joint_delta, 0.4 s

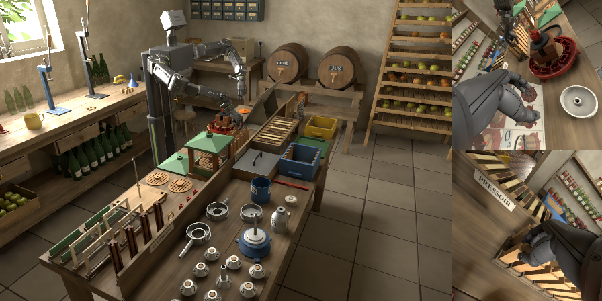R joints 81 34 -109 91 40 -53 82, 590 -128 124, 0 0 -100, 100 0 0, 11, tips 12 27 104, 20 51 105, 5 51 105, -8 34 50, -18 34 44. L joints 99 73 -124 116 100 -32 -31, 432 244 179, 0 0 -100, -48 88 0, 47, tips 12 -9 105, 20 -68 105, 5 -69 106, -8 -34 56, -18 -33 50. Torso joints 839. Base. Camera 1334 -1715 907, -41 78 -47, 89 46 -2

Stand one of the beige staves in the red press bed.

R549540522594533430501489t502520492i498489496m500492496r500501498l500501498 L500500500501499500501501t500500500i500500500r500500500l500500500 B500500500
